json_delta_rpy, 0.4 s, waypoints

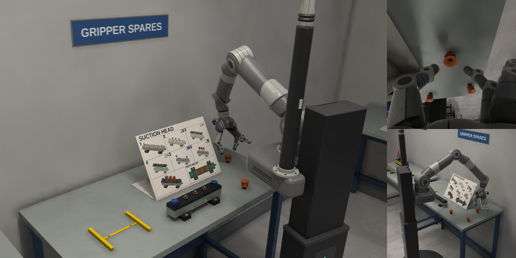R 617 -70 931, -23 -8 -97, 8 -99 6, 58, tips 0 -42 176, 30 122 159, 0 39 178, -30 122 160. Base. Camera -958 1033 1799, 81 -46 -37, -48 -88 3

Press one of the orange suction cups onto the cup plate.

{"arm": {"position": {"x": -0.5, "y": -0.2, "z": -37.0}, "rotation": {"roll": -0.4, "pitch": 0.3, "yaw": 0.4}, "grip": 0.15, "thumb": {"thumb_x": 0.0, "thumb_y": 18.8, "thumb_z": 0.1}, "index": {"index_x": 0.0, "index_y": 2.8, "index_z": -2.8}, "middle": {"middle_x": 0.0, "middle_y": -20.0, "middle_z": 0.1}, "ring": {"ring_x": 0.0, "ring_y": 3.4, "ring_z": -3.2}}}
